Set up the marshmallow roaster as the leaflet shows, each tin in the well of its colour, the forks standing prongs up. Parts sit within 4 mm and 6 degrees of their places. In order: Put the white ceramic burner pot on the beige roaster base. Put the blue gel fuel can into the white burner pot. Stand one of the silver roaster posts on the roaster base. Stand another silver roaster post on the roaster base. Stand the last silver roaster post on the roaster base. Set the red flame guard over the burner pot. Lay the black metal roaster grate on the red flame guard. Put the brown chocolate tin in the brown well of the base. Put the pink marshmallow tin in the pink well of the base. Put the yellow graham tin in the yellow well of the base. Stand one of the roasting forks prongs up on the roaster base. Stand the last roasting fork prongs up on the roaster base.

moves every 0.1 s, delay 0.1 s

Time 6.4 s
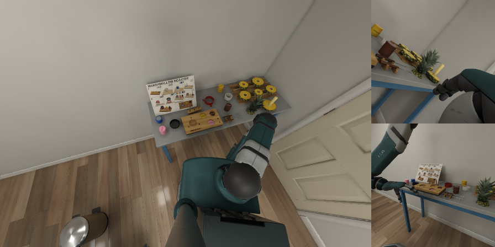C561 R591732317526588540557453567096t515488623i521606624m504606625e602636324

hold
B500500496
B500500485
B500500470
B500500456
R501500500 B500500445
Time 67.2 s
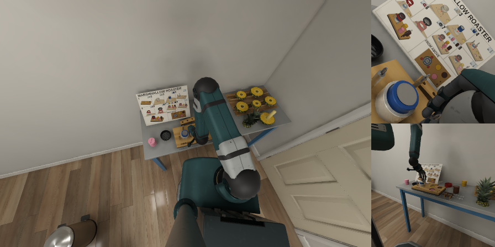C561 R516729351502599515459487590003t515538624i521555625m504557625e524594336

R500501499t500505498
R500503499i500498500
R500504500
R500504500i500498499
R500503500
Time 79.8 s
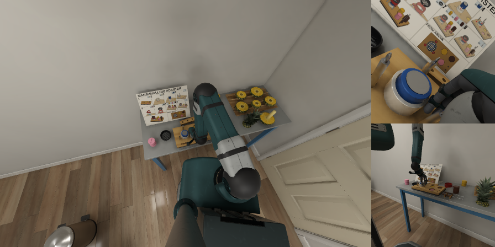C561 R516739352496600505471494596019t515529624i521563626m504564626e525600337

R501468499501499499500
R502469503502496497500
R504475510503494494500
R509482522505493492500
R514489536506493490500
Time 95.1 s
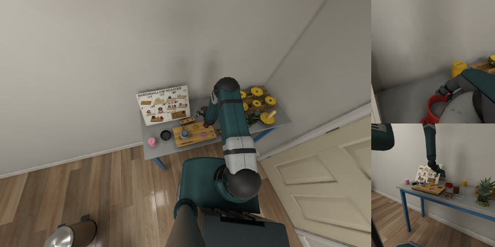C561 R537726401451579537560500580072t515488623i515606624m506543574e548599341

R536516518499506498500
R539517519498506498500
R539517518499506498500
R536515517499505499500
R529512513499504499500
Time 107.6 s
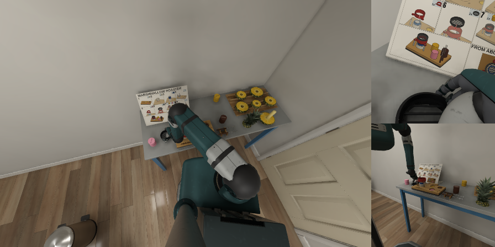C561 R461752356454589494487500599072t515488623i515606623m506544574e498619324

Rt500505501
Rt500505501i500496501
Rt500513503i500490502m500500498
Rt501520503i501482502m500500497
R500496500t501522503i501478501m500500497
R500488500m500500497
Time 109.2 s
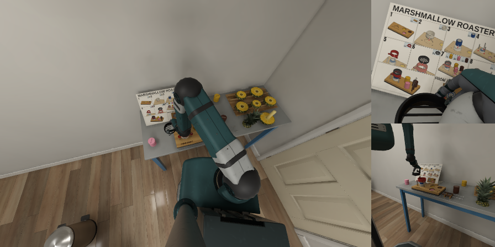C561 R479714356454589500498499600061t515494624i515597625m506544564e511580324

R548497499500510500500
R544500499500509500500
R535502499500508500500
R524506499500505500500
R514510500500503499500
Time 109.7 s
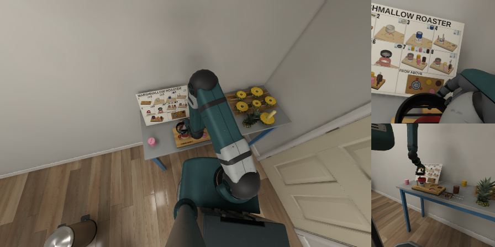C561 R500713356454588507515500599062t515494624i515597625m506545563e521581329

R506515500
R502515501
R501508500
hold
hold
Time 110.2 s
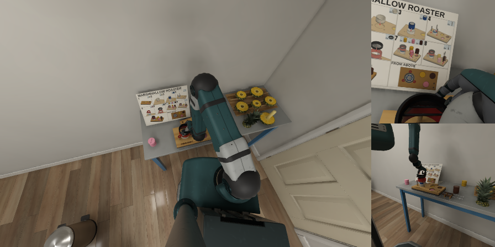C561 R503719355455589508516500599062t515494624i515597625m506545563e521586331

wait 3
R500499500
hold
hold
R499502501500500501500
R498504502500501501500
R499505501
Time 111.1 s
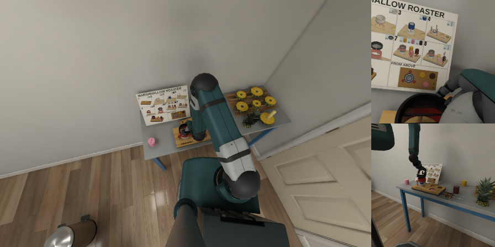C561 R502719356454589508517500599062t515494624i515597625m506545563e521587332

R500505500
R501506499
R501507499
R500505500
hold
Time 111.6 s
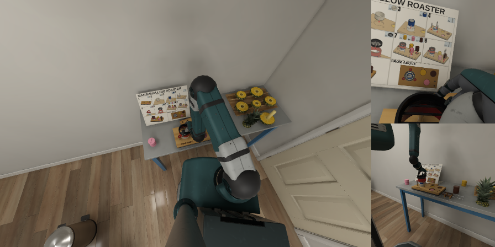C561 R502722356454588508517500599062t516494624i516597625m506545563e521590333

hold
R500499500
R500496500
R499493500
R500491500
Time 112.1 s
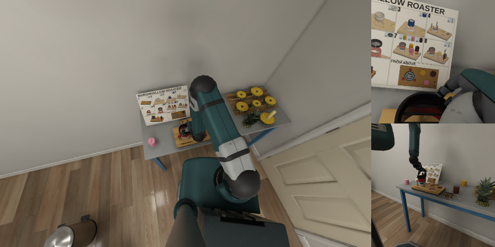C561 R502721356454588508517500599062t516494624i515597625m506545563e521588332

R500493499
hold
hold
R500500501
hold
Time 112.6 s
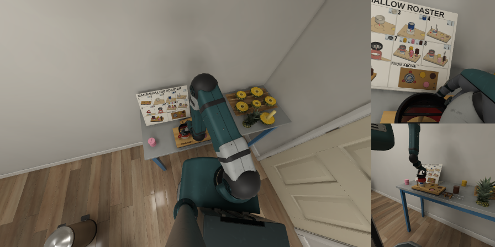C561 R502719356454588508517500599062t516494624i515597625m506545563e521586332

R500501501500498498500
R500502501500497497500
R500503501
R501504500
R501507500
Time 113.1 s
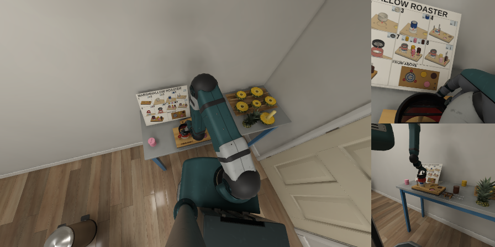C561 R502720357456590507514500599062t516494624i515597625m506545563e521587332

R501508500
hold
R500505500
R499504500
hold
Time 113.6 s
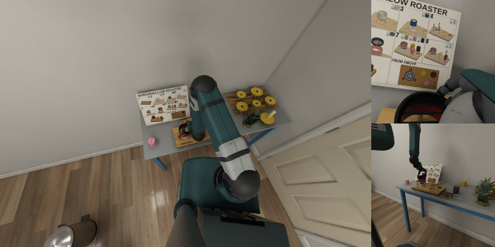C561 R503722357456590508515499599062t516494624i516597625m506545563e521589333

hold
R498502499
R498501499
R498501498
R498501498499499499500
R498502498
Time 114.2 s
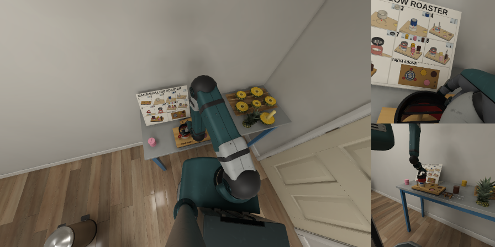C561 R502722356456590507514499599062t516494624i516597625m506545563e521589333

R498502499499500500500
R499502499
hold
hold
hold
R499500499
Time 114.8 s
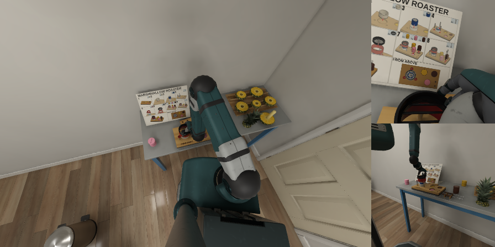C561 R502722356456590507514499599062t516494624i516597625m506545563e521589333

R499498499
R499496499499501501500
R499496499500502502500
R499497499500502502500
hold
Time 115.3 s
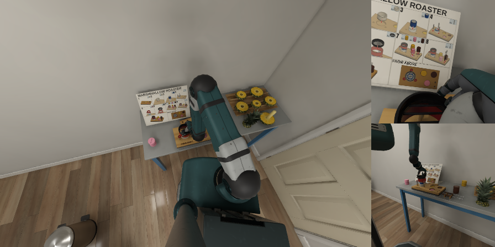C561 R502721356455589507516500599062t515494624i515597625m506545563e521588332

hold
hold
R501500500
R502500500
R502500500
R501501499
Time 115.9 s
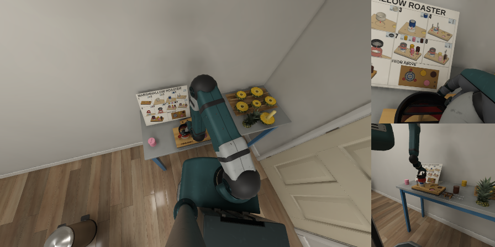C561 R502721356455589508516500599062t515494624i515597625m506545563e521588332

R500502499
R500503500
R500504500
R501505500
hold
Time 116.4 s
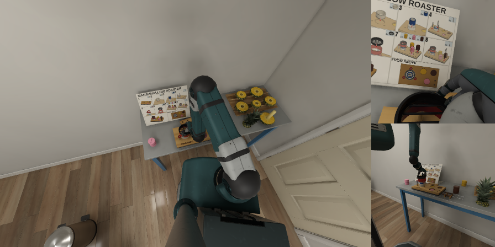C561 R502723356455589508516500599062t516494624i515597625m506545563e521590333

R500501500
hold
Rt499519503i501478502
hold
R501501500501502502500
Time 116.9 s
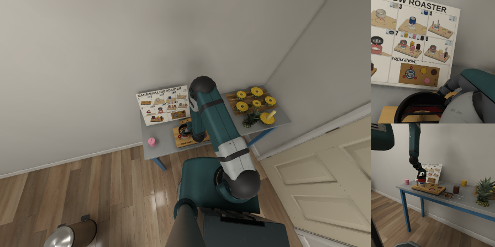C561 R502723356455589507516500599062t516493624i515597625m506545563e520590333

R502501500501504505500
R502501500502505506500
R502501500502505506500
hold
hold
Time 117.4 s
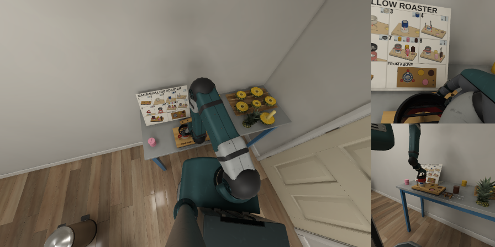C561 R502723355448585512523501597063t516493624i515597625m506545563e520593334

hold
Rt499510502i500489502
R501502501t499500500i500499500
Rt500498500i500502500
Rt500497499i500504500
Rt500497499i500507499m500499503
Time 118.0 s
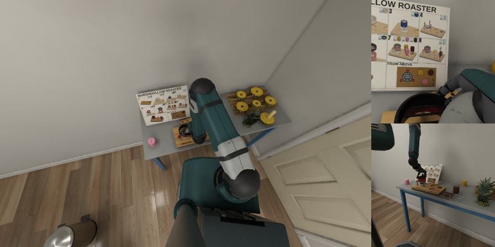C561 R502723356448585512523500597068t516490624i515601625m506545563e521593334

Rt500497499i500507498m500500506
Ri500505498m500500506
Ri500502500m500500506
Rm500499505
Ri500499500m500499504
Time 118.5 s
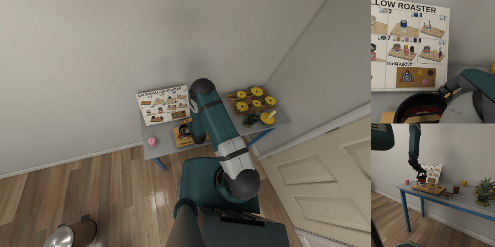C561 R503723356448585512523500597073t516487623i515606623m506544571e521594334

Rm500500503
hold
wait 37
R505492499500501500500t500516502i500488502
R512484500500503500500t500517502
R525481502500507501500
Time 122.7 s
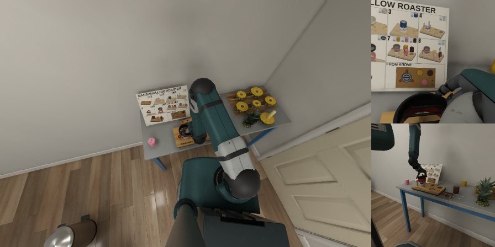C561 R504721356448585513525500597062t516494624i515600625m506544574e523590334

R538483506501511501500t500502501i500493502
R547490511501514501500t499508502i500488502m500500498
R552499514500515501500t500517500i501480500m500500497
R553502515500516501500t500520499i501480499m500500497
R553503515501516501500t500496499i500504499m500500502
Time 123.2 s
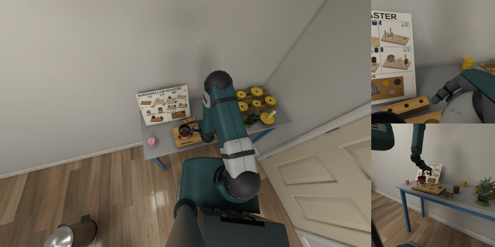C561 R526716361451583525546500589037t515510626i516580626m506544572e541587337

R554505514501516501500t500491499
R555506514501515501500t500489499
R555507515501515500500t500496499
R555508515501514500500
R554509514501514500500
